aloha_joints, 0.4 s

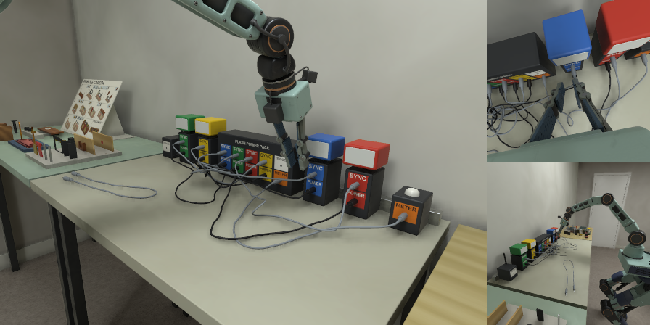R joints 22 39 6 72 7 44 -26, 716 -181 124, 44 2 -90, 5 -100 0, 22. Torso joints 222. Base. Camera 115 -564 312, 71 65 -27, 68 -74 2
[0.384, 0.689, 0.106, 1.265, 0.130, 0.765, -0.446, 0.16, 0.222, 0.000, 0.000, 0.000]

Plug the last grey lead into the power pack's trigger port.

[0.429, 0.480, 0.213, 1.575, 0.171, 0.704, -0.612, 0.16, 0.222, 0.000, 0.000, 0.000]
